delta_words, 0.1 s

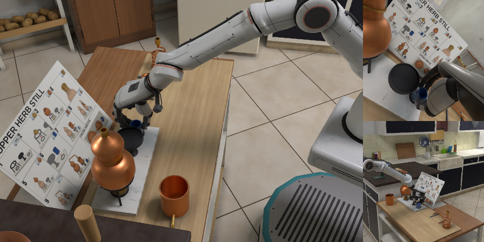R -185 949 904, 2 100 8, -98 1 19, 33, tips 22 39 177, 33 93 178, 9 93 178, -14 60 80, -31 60 73. Camera 1788, -2 72 69, 100 3 0

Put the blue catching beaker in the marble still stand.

R down 4 tipaway 0 close 15t501510498i499495499m500496499r500500500l501500500
